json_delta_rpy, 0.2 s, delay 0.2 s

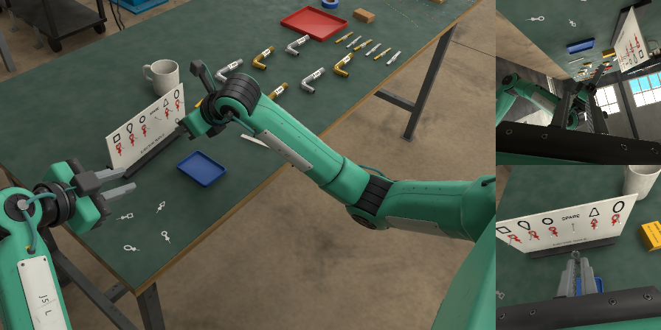R 750 -289 105, 70 0 -71, 0 -100 0, 7. L 684 -53 174, -4 -91 -40, 88 -23 41, 24. Camera 215 278 761, 38 -60 -71, -82 -56 4

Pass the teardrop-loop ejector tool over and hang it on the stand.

{"right": {"position": {"x": 5.0, "y": -0.2, "z": -1.1}, "rotation": {"roll": 0.2, "pitch": 0.0, "yaw": -0.2}}, "left": {"position": {"x": -0.9, "y": 2.0, "z": 0.6}}}
